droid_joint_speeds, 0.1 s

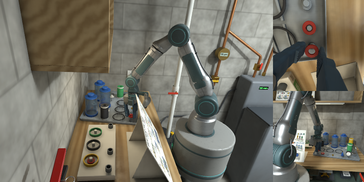R joints -6 25 123 2 38 -85, 447 51 48, -10 1 -100, -100 0 10, 35. Torso joints 196. Base. Camera 51 1014 720, 34 -84 -42, -91 -40 7

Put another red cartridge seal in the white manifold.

[-0.11, 0.28, -0.59, 0.29, 0.48, -0.23, 0.63, 0.000, 0.000, 0.000, 0.00]
